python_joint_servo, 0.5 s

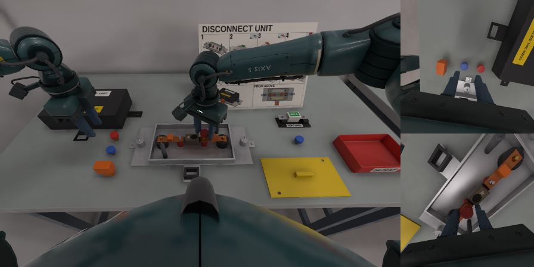R joints 98 14 -108 92 -82 74 109, 445 -14 61, 0 0 -100, 56 83 0, 36. L joints 108 64 -110 112 -84 84 -43, 419 295 116, 0 0 -100, 100 1 0, 35. Torso joints 401. Base. Head 0 50. Camera 106 0 459, 64 0 -77, 0 -100 0
right.servo_j([1.718, 0.252, -1.886, 1.608, -1.432, 1.292, 1.910])
right.gripper.move(0.036)
left.servo_j([1.893, 1.110, -1.918, 1.952, -1.460, 1.465, -0.753])
left.gripper.move(0.035)
torso.move(0.401)
base.move(0.000, 0.000, 0.000)
head.move(-0.001, 0.873)

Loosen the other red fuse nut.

right.servo_j([1.752, 0.242, -1.925, 1.608, -1.398, 1.259, 2.566])
right.gripper.move(0.016)
left.servo_j([1.894, 1.110, -1.917, 1.952, -1.459, 1.467, -0.753])
torso.move(0.400)
